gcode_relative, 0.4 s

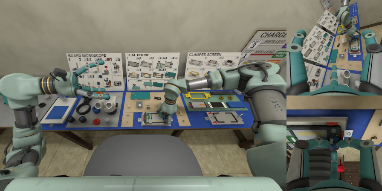R 395 -148 36, -18 0 -98, -48 -87 9, 22, tips 0 -20 132, 17 10 132, -16 9 132. L 404 169 331, 36 -90 -26, -92 -38 3, 142, tips 0 82 147, 71 -41 147, -71 -41 147. Base. Head 0 49. Camera 103 1 599, 66 0 -75, 0 -100 0

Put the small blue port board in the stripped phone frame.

T1 G91 G1 X0.8 Y0.4 Z-1.1 A0.0 B0.7 C0.0 S8.0
